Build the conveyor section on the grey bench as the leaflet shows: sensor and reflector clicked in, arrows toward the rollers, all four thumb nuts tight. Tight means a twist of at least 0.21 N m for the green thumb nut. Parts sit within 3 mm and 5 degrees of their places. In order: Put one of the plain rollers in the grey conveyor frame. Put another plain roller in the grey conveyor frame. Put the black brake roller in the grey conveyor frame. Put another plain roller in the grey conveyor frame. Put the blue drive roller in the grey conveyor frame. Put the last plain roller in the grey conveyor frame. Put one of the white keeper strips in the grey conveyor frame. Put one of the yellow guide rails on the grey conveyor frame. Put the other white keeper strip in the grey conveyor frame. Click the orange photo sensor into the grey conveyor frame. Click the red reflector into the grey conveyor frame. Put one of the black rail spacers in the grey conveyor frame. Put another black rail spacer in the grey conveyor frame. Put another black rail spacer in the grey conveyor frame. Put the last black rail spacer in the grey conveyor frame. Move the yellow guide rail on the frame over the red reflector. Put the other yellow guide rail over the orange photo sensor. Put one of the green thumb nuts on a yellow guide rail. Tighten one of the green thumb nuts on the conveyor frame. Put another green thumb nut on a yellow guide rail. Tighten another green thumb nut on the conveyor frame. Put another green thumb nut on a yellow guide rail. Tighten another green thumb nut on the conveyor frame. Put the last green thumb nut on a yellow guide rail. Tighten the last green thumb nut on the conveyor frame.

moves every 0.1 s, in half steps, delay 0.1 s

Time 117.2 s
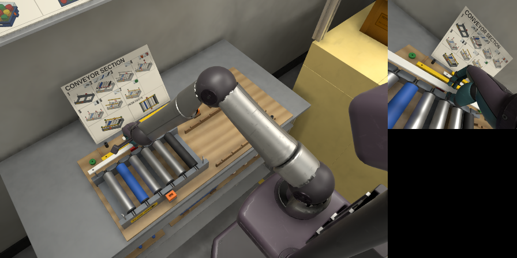C556 R436747398499600503440497580013t514533624i524561625m506561625r490543556l478541551e513629366

R505504498498500504500
R506504496
R506504496498500504500
hold
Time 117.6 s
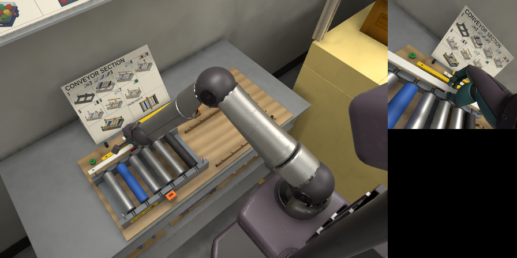C556 R437748398498600503440497580013t514533624i524561625m506561625r490543556l478541551e513629367

R505502498
R504500502
R502500501
hold
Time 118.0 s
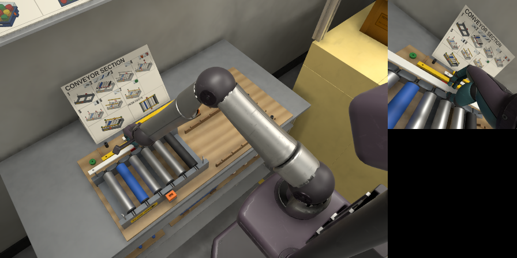C556 R437749398497600502440496580013t514533624i524561625m506561625r490543556l478541551e513630367

hold
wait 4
R504502500
R504516500e499520502
R504534500e499538502
